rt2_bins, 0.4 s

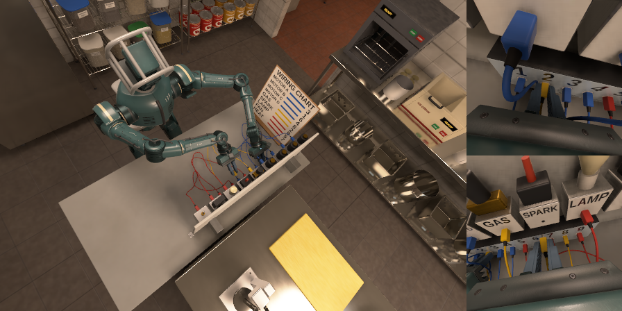R 601 106 171, 73 -6 -68, -8 -100 0, 13. L 656 319 69, 72 -6 -69, -8 -100 0, 13. Base. Camera 744 -321 1267, -18 40 -90, 67 71 19

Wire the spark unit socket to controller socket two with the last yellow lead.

0 128 128 128 128 128 128 255 130 128 128 128 128 128 255 128 128 128
